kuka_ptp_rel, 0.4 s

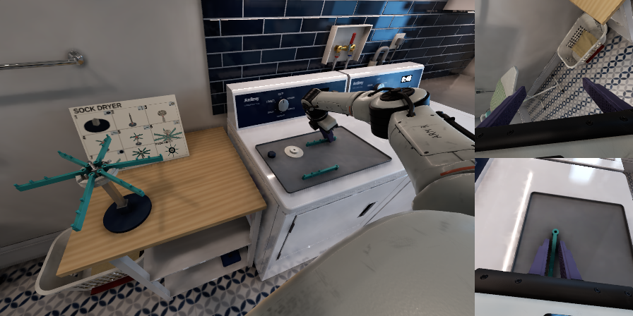R joints 89 55 -118 41 -108 72 98, 478 -742 26, -13 -60 -79, -98 21 0, 22. L joints -17 54 60 129 -118 97 -50, 382 538 209, 68 20 -71, -51 -56 -65, 128. Torso joints 403. Base. Camera 142 -44 483, 64 -39 -67, -52 -85 0

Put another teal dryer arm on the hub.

R: PTP_REL {A1 -0.78, A2 -0.53, A3 0.09, A4 -0.93, A5 0.31, A6 -0.42, A7 -0.06}
R: GRIP(0.0)
